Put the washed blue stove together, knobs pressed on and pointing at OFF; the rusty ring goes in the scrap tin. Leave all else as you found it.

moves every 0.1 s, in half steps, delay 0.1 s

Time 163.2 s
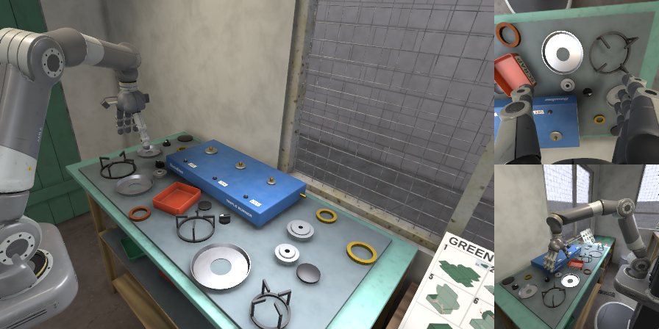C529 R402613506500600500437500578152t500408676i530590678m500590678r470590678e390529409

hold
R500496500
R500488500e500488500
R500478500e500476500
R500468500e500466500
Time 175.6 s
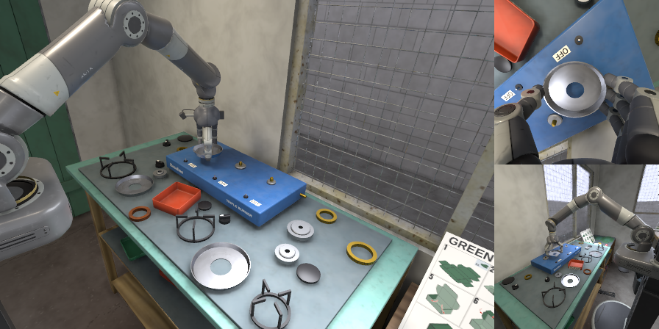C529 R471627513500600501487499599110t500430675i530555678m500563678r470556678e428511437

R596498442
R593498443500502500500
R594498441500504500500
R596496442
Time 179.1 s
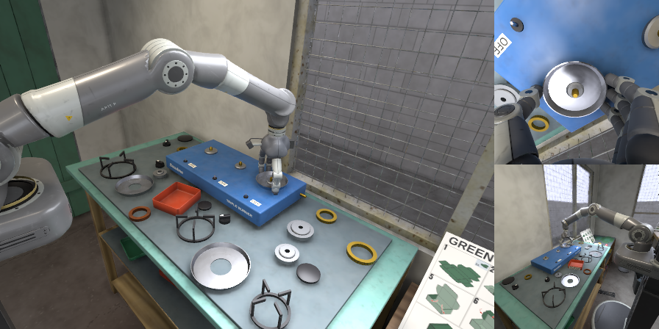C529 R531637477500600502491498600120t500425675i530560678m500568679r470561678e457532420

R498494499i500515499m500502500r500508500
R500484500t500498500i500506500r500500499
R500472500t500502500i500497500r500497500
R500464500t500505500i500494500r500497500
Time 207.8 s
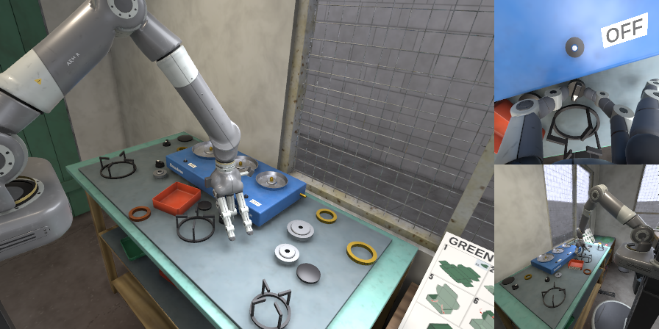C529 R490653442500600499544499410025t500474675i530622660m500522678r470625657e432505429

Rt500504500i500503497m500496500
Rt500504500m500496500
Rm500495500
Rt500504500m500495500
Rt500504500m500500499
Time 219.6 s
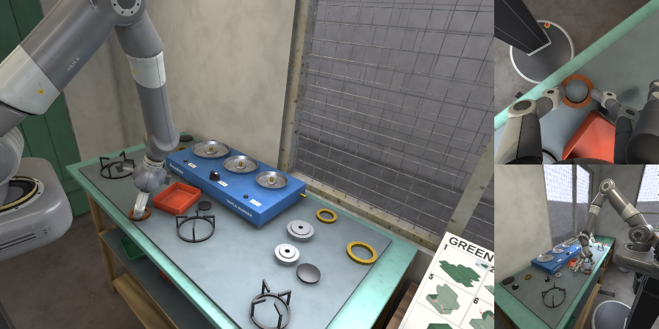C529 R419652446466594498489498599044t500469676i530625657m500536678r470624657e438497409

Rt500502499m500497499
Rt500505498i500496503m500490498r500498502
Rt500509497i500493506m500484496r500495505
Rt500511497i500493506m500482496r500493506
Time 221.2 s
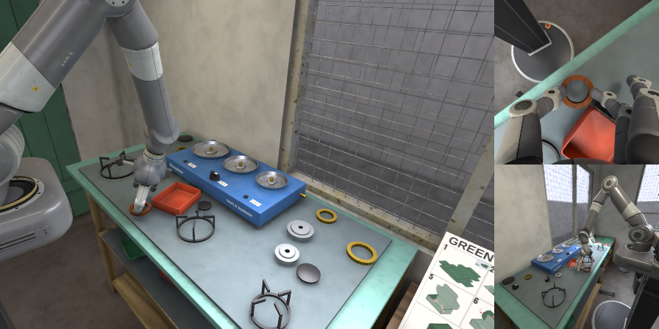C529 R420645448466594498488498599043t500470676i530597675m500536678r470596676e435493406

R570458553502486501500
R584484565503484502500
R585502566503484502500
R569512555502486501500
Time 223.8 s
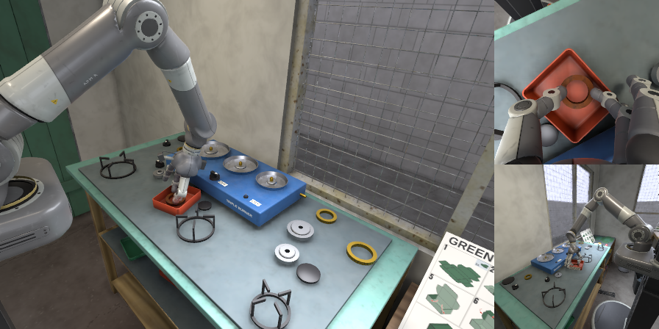C529 R445651467466594495472495596043t500470676i530599674m500536678r470599675e446508415

Rt500485501i500516489m500510501r500517487
R500498500t500489500i500510492m500506500r500510492
R500488500t500496500
R499472502i500503497
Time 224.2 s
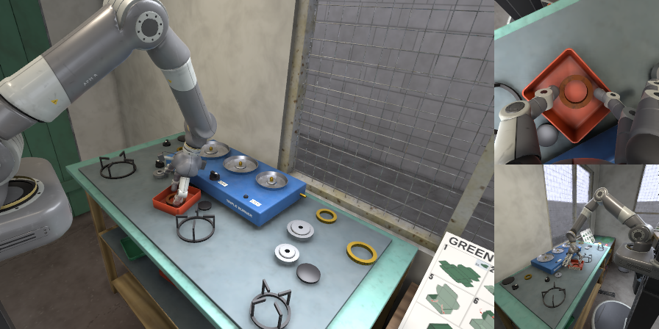C529 R445651467466594495472495596066t500455676i530622660m500543678r470622659e446508415

R491448513502500497500
R480434530503500492500
R463440557502500487500i500503497r500502498
R449456581503498482500r500501499
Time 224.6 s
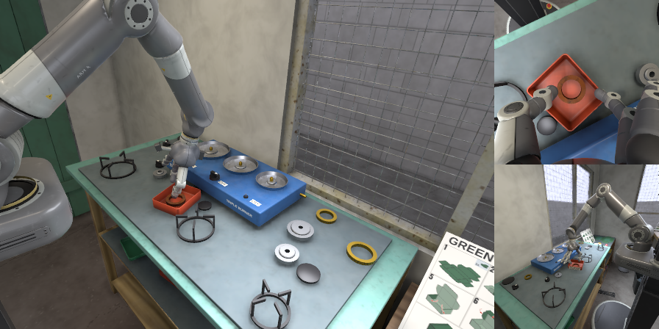C529 R443641470469595496472494596068t500453676i530622660m500544678r470624658e440501413

R444476592502498480500
R442492594503498478500
R442502594506496477500i500504496
R442512594506498477500
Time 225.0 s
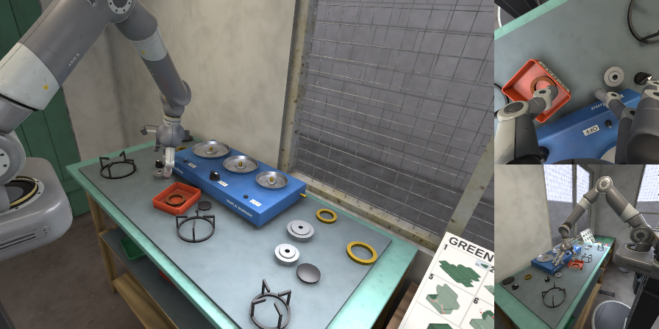C529 R431635489483599497470497595068t500453676i530622660m500544678r470625657e426497424

R446534585505498482500
R457552570504498483500
R476552542
R491542516503500495500
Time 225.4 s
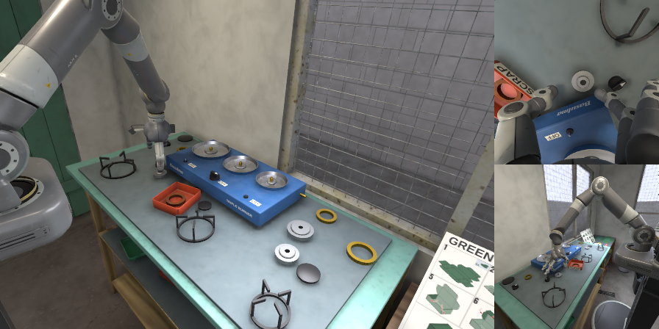C529 R420642508498600500468499595068t500453676i530622660m500544678r470625657e414502439

R502524501
hold
hold
hold
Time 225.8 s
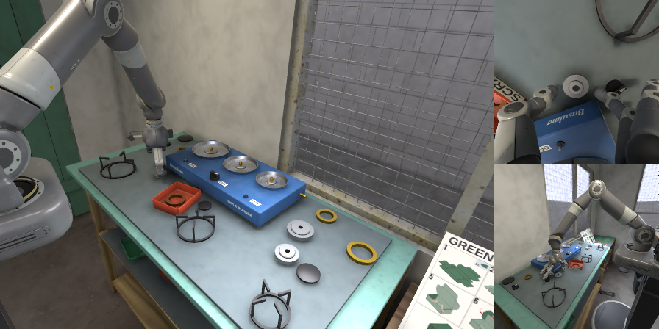C529 R419648510500600501468499595068t500453676i530622660m500544678r470625657e413506443

hold
R501512498t500503500i500503497m500498500
R500524500t500506499i500502498m500491499r500498502
R500528500t500502500i500503497m500498500r500499500
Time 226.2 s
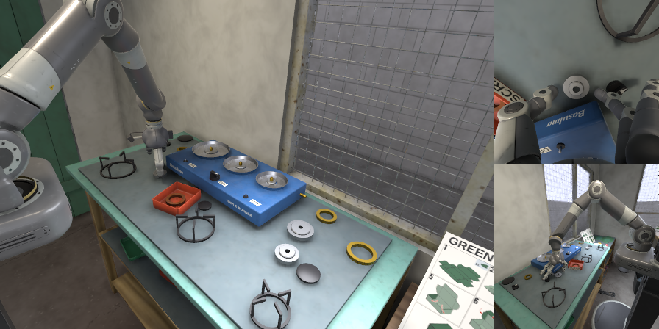C529 R419649510500600501468499595066t500454676i530621660m500543678r470625657e413506443

R501526498t500509499i500502498m500487498r500498502
R501518498t500499500i500505496m500503500r500501499
R502510501500498500500
R500506500m500507501r500503497
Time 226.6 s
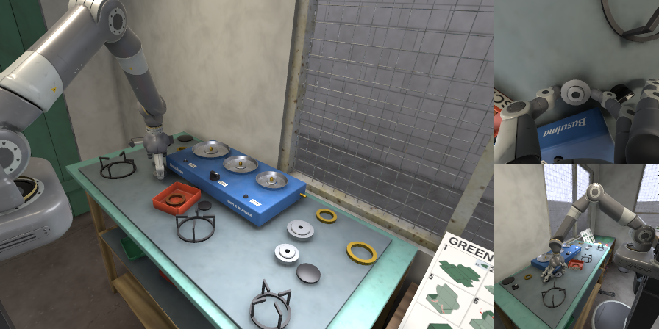C529 R419654510500600501468499595055t500459675i530622659m500537677r470623659e414510445

Ri500501499m500503501
hold
Rr500503497
Rt500504500m500496500r500503497
Rm500495500
Rt500504501m500495500
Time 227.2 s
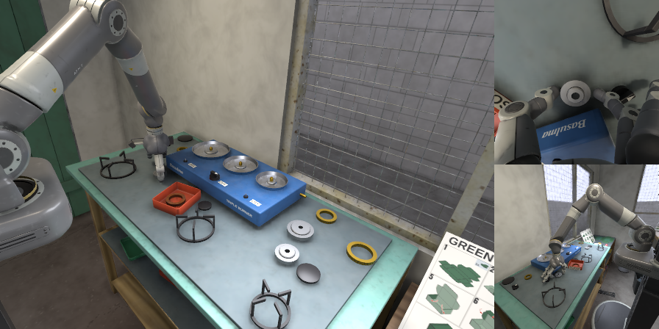C529 R419655510500600501467499595062t500457675i530625657m500541678r470622659e414510446

Rt500504500m500495500r500503497
Rt500505500m500495500
Rt500505500m500495500
Rt500501500m500499500
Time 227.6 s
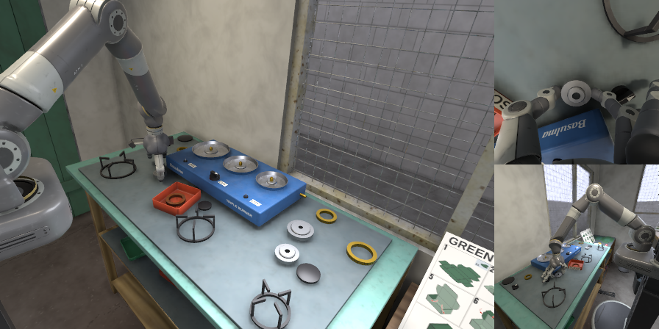C529 R419655510500600501467499595051t500461676i530625657m500535678r470621660e414510446

Rt500504499i500498502m500492498r500502498
Rt500509498i500494505m500484496r500499501
Rt500513497i500493506m500479494r500495504
R500498500i500493506m500481495r500493506
R500484500t500514497i500492506m500480495r500492506
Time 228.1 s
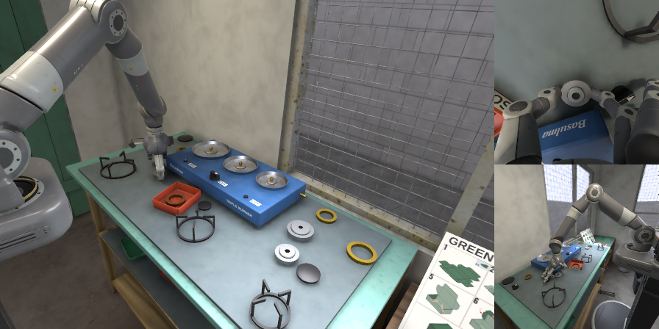C529 R419655510500600501467499595048t500462676i530619662m500533678r470617663e414510446

R500464500i500492506r500493505
R503434499500502500500i500492506
R507410497i500492505m500480494r500499501
R522402493500506500500
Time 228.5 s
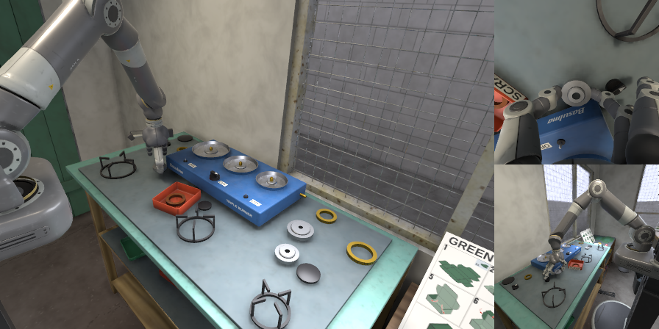C529 R420644510500600501468499595047t500463676i530610669m500533678r470607671e413505442

R543406486500510500500i500498501
R568426479499516502500i500496502
R587450473499522502500i500495503
R598474471497524501500
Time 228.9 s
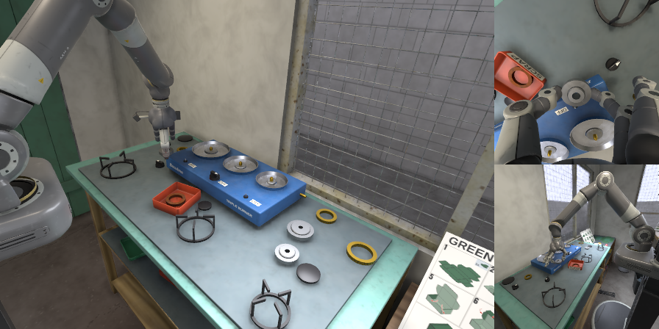C529 R431626506500600502477498597047t500463676i530604672m500533678r470608670e413495431

R605490471498524499500
R605500471500524500500
R605502471500526500500
R605502468500526500500
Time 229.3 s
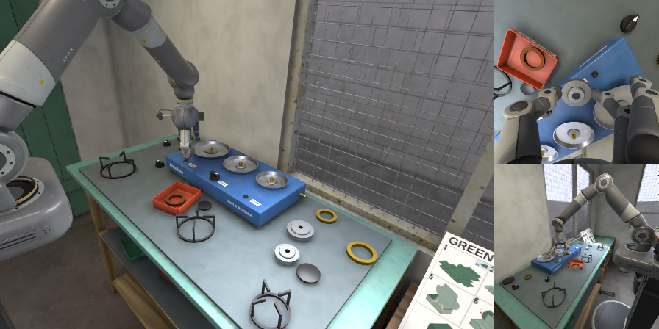C529 R454624500500600501496499600047t500463676i530601674m500533678r470608670e420495427

R602502468500524500500
R605500468501524498500
R604500470501526498500
R604500470500526500500
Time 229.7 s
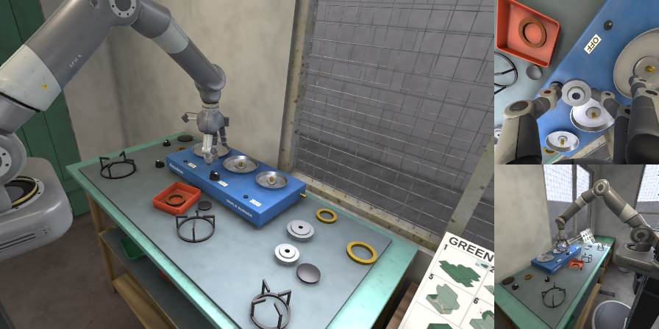C529 R477624493500600501516499599047t500463676i530601674m500533678r470608670e429500424

R604502470500524500500
R605502471499524497500
R605500468499526497500
R604500470500526500500
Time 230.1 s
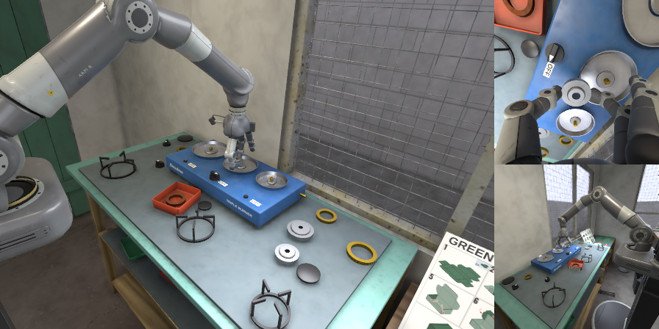C529 R500625486500600501535499594047t500463676i530601674m500533678r470608670e438507423

R604502470500524500500
R604506470501524498500
R594510473501522498500
R568514479501516498500
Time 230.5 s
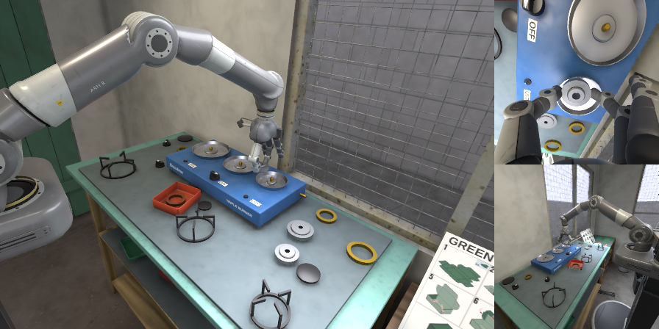C529 R523626479500600501552499585047t500463676i530601674m500533678r470608670e449519423

R541514487501510498500
R518508495
hold
hold
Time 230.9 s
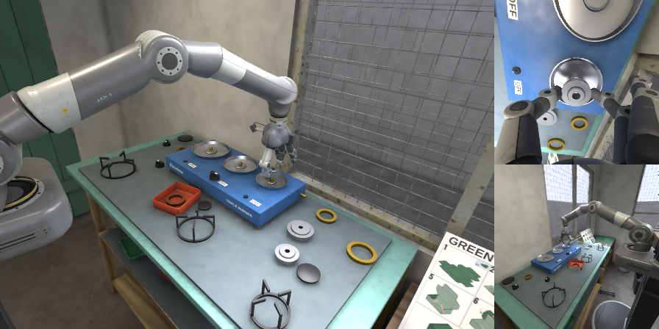C529 R532628476500600501557499582047t500463676i530601674m500533678r470608670e454528422

hold
hold
R499512502
R499524502
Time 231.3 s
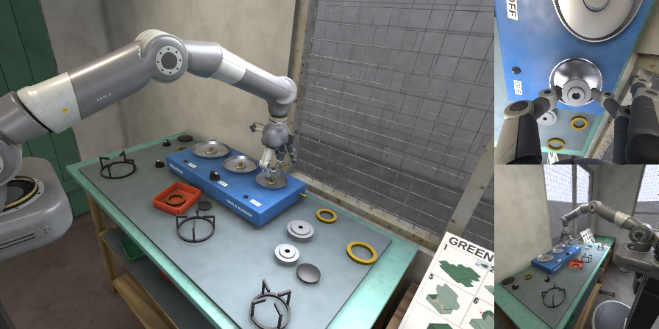C529 R531628477501600501557498582047t500463676i530601674m500533678r470608670e454527422

R499526502
R498520499
R498514499
R500512500
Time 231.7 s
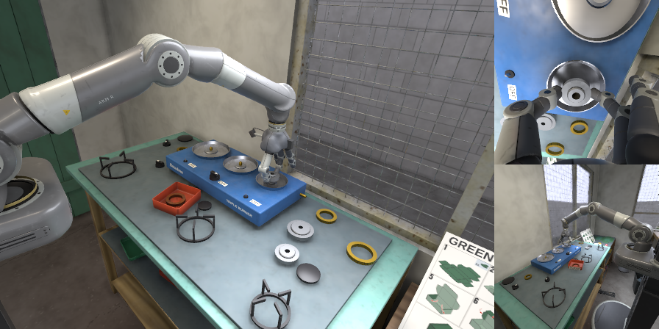C529 R531634477501600501557499582047t500463676i530601674m500533678r470608670e455530423

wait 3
Rt500510498m500485496
Rt500503499m500495499
Rt500499500m500501500
R500502500t500498500m500502500
Rt500497500m500503500
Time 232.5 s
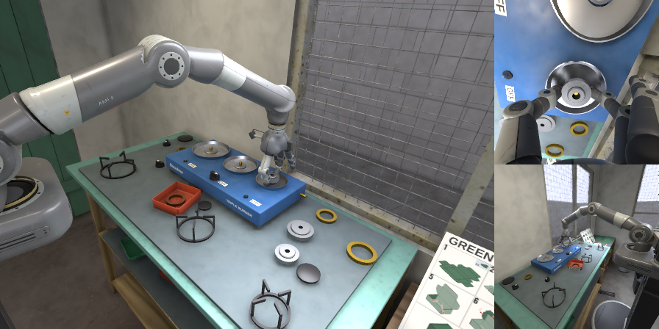C529 R531635477501600501557499582050t500462676i530601674m500535678r470608670e455530423

R500500500t500496500m500504500
R500492500t500494500i500512493m500506500r500508494
R500482500t500496500i500514491
R500472500i500512492m500503500r500508494
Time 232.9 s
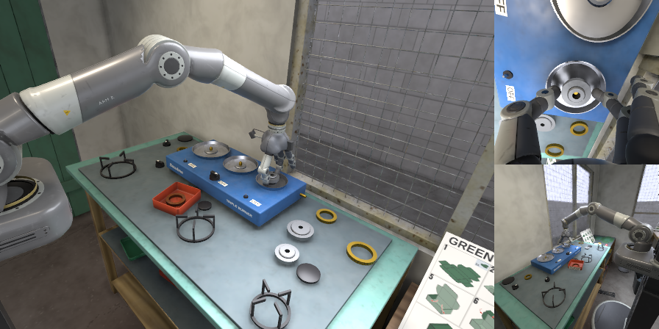C529 R531634477501600501557499582059t500457676i530607671m500540678r470612668e455530423

R500464500i500509493r500509492
R500468500i500510492r500508493
R500478500i500510492r500507494
R500488500
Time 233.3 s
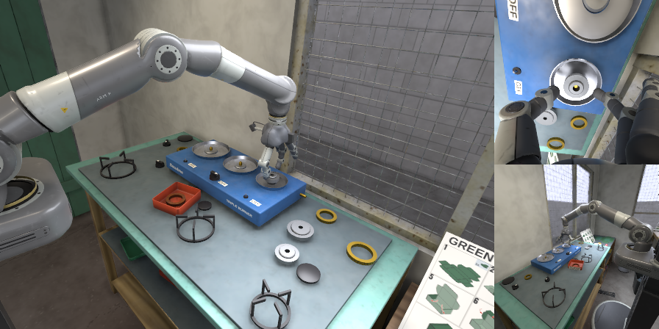C529 R531627477501600501557498582062t500456676i530620662m500541678r470622659e454527422

hold
hold
Ri500501499
R499500497500502500500t500496500m500504500
R501492481500506500500t500492500m500508500
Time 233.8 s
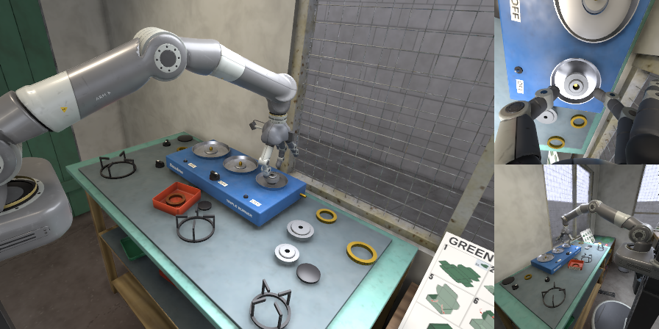C529 R531626477501600501557498582062t500456676i530624658m500542678r470625657e453526422

R503484461500512500500
R507492430500520500500i500502498
R510506405500526500500
R511518396499530502500
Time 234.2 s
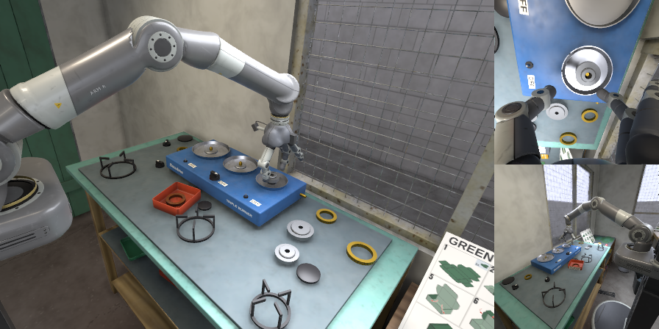C529 R532625465501600501567498574076t500449676i530623658m500549678r470625657e453520418

R510522395499530502500
R508526396500530500500
R508524396500530500500
R510524395500530500500
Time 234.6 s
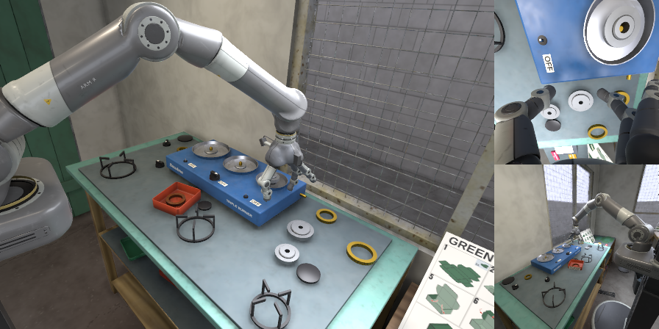C529 R534630442501600501582499557077t500449676i530623659m500549678r470625657e453514408

R511526396500530500500
R510528398500528500500
R509532399500528500500
R507540405499528502500
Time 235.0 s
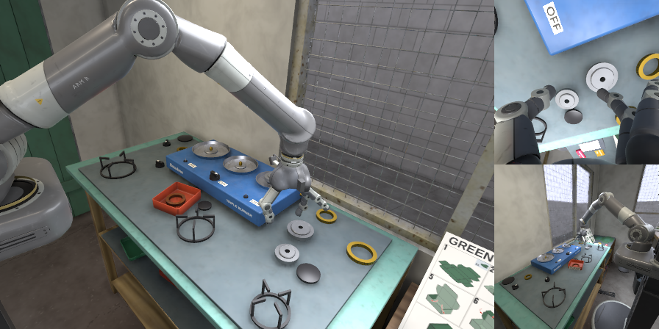C529 R536636419501600501593498537077t500449676i530623659m500549678r470625657e455511400

R506548417499524502500
R506546449498514499500
R503538475498506499500
R499520494
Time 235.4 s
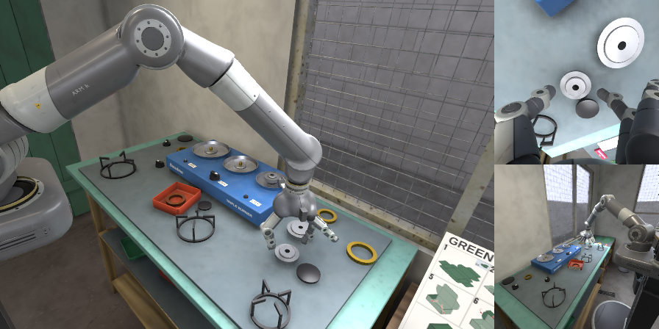C529 R538646404501600500597499522077t500449676i530623659m500549678r470625657e460515393

hold
R500498500
hold
hold
R500512500
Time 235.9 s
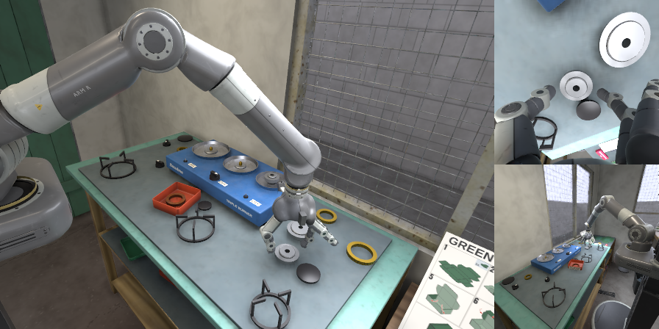C529 R537647403501600500598499522077t500449676i530623659m500549678r470625657e460516393

R500524500
R500528500
R500524500
R500518500
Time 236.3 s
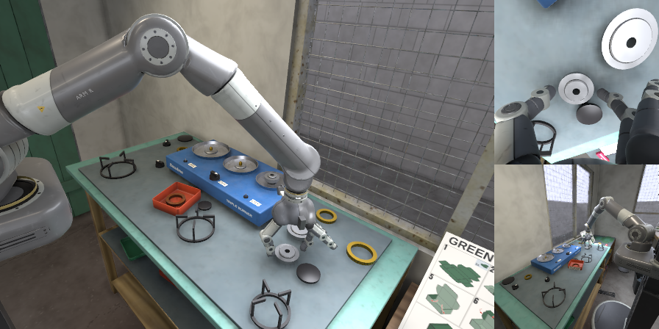C529 R537652403501600500598499522077t500449676i530623659m500549678r470625657e462519394

R500512500
hold
hold
hold
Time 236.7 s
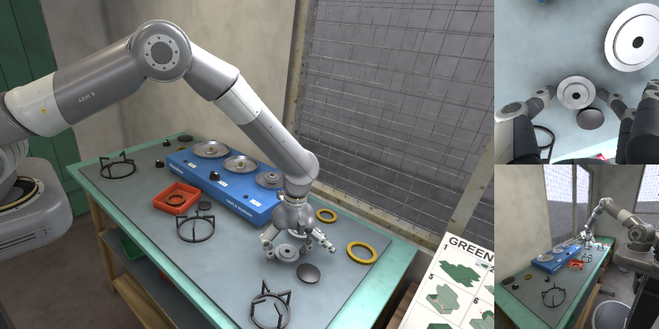C529 R537655403501600500598499522077t500449676i530623659m500549678r470625657e463521394

R500500500t500505500i500502498m500495500
hold
Rt500505500m500495500
Rt500505500m500495500
Rt500505500m500495500
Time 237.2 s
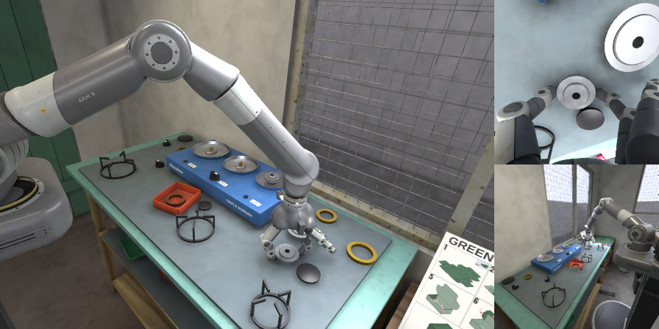C529 R537655403501600500597499522068t500453676i530622660m500544678r470625657e463521394

Rt500505500m500495500
Rt500502500
Rt500506499i500500499m500489498r500497503
Rt500511498i500496503m500481496r500493506
Rt500513498i500493506m500480496r500493506
R500492500t500514498i500493505m500479496r500492506
